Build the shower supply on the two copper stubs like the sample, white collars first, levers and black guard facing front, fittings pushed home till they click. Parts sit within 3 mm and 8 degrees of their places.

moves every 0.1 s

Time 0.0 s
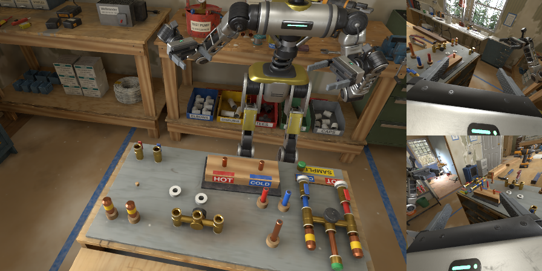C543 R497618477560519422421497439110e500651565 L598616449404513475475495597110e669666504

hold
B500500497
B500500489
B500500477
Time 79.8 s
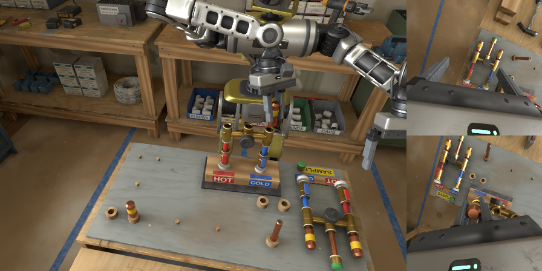C543 R551616391516593466409500459024e476555436 L614622353499593464400500502110e655610417

R500517500
R500518500
R500517500e502503497
R500516499e503502497
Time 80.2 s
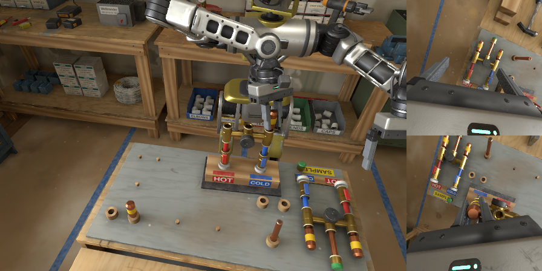C543 R551623391516593465409500459024e476557435 L614622353499593464400500502110e655610417

R500518498
R500519498
hold
hold
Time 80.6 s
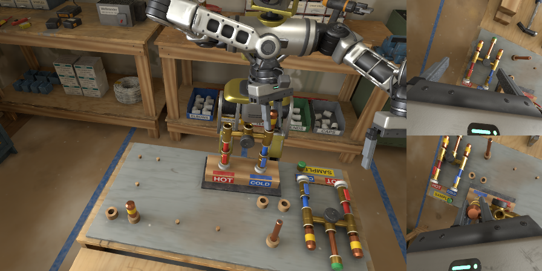C543 R551623391516592465409500459024e477557435 L613621353499593464400500502110e655610417

R500519498
R500518498
R500511499
R499505500
R499501500
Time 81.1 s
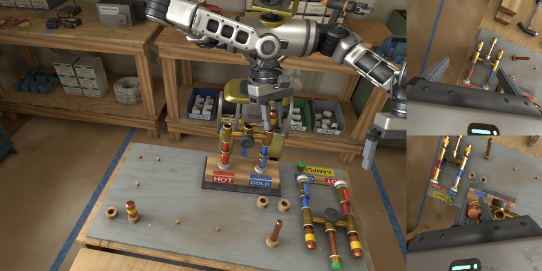C543 R551623391516592465409500459024e476557435 L614622353499593464400500502110e655610417

R500498500
hold
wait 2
R500498500501500501522
hold
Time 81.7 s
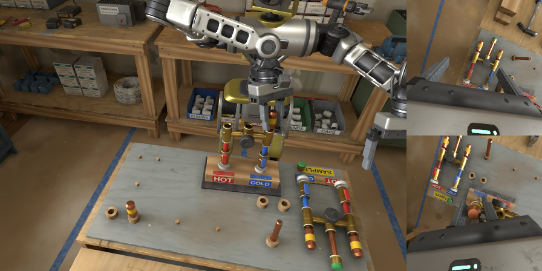C543 R551622391516592465409500459045e476557435 L614622353499593464400500502110e655610417

hold
hold
hold
hold
R499496501
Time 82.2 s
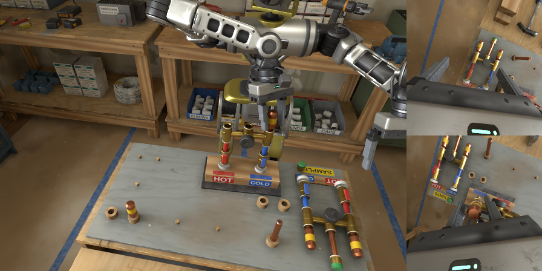C543 R551622391515593466409500459046e477557435 L614622353499593464400500502110e655610417

R498489502
R497477504
R496463506
R489456505500502500500
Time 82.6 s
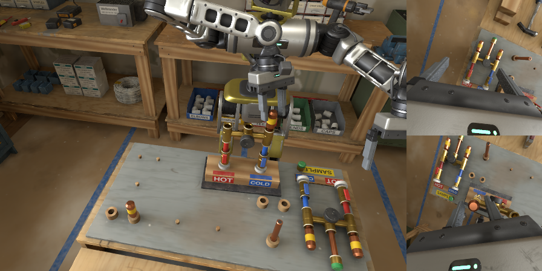C543 R550612393515593466409500459046e475554438 L614622353499593464400500502110e655610417

R477456502500504500500
R464470495500507500500
R454491488500511500500e476503517
R450508483501512500500e475509514
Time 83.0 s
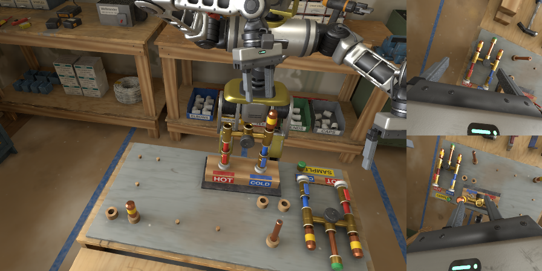C543 R535600391512593464405500469046e466552446 L614622353499593464400500502110e655610417

R451517481500512500500e476513510
R452522480500512500500e478515508
R452523481500512500500
R451522481500512501500
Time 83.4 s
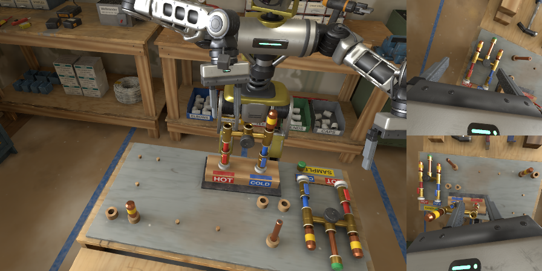C543 R514608383506593463401501486046e456559450 L614622353499593464400500502110e655610417

R451521481500512501500
R452522481500511500500
R452521481500511500500
R452521481500512500500
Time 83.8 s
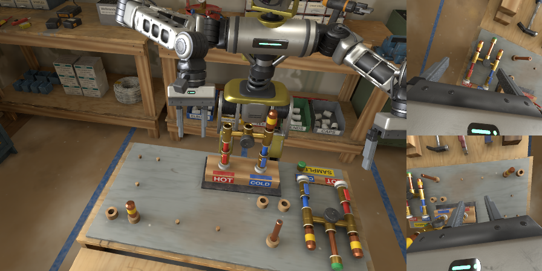C543 R493618374499593463400500504046e450566452 L614622353499593464400500502110e655610417

R452522481500512501500e493511502
R453523481499512501500e495510500
R454524481499511500500e496512498
R457528482500510500500
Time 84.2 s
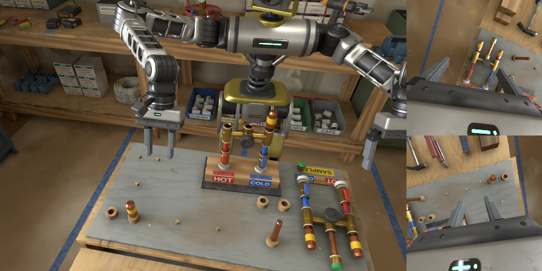C543 R472628366492593463402500522046e447571452 L614622353499593464400500502110e655610417

R460533482500510500500
R466539483500508501500
R471543484499506501500
R477547485499505500500
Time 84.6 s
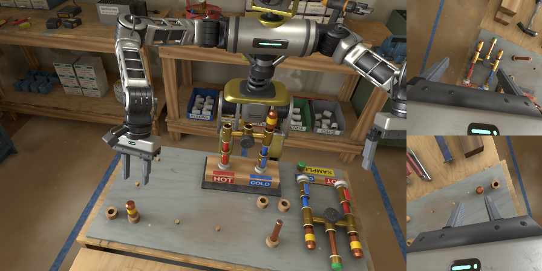C543 R456644358487593465406500533046e448580447 L614622353499593464400500502110e655610417

R483550487500504500500
R490550488
R495547490
R499538492499500500500
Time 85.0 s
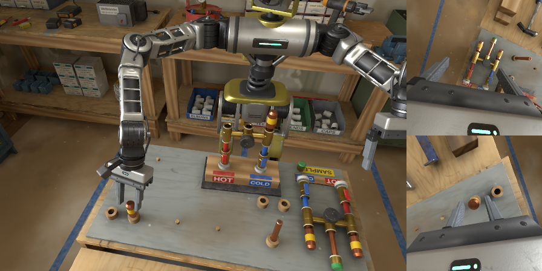C543 R450666353486593466407500537046e452591440 L614622353499593464400500502110e655610417

R500525495e508511491
R500513497
R500505499
R500501500
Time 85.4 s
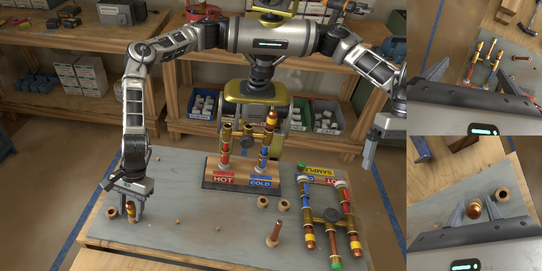C543 R450674352486593465407500537046e454594437 L614622353499593464400500502110e655610417

hold
hold
R500500500500500500460
R500500500500500500460
R500500500500500500460
